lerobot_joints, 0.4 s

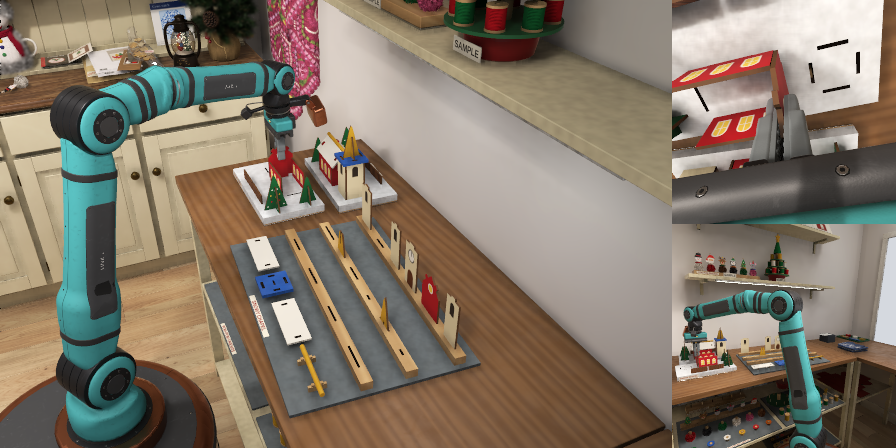R joints -15 9 94 0 77 31, 721 176 97, 0 0 -100, 27 96 0, 3. Base. Camera -140 -1181 893, 51 66 -54, 78 -62 -2
{"j1.pos": -14.9, "j2.pos": 8.8, "j3.pos": 93.9, "j4.pos": 0.0, "j5.pos": 77.2, "j6.pos": 30.5, "grip.pos": 3, "forward.pos": 0.0, "left.pos": 0.0, "turn_left.pos": 0.0}

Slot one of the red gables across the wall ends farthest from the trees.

{"j1.pos": -15.0, "j2.pos": 8.9, "j3.pos": 94.6, "j4.pos": 0.0, "j5.pos": 76.4, "j6.pos": 30.6, "grip.pos": 0, "forward.pos": -0.2, "left.pos": -0.1, "turn_left.pos": 0.0}
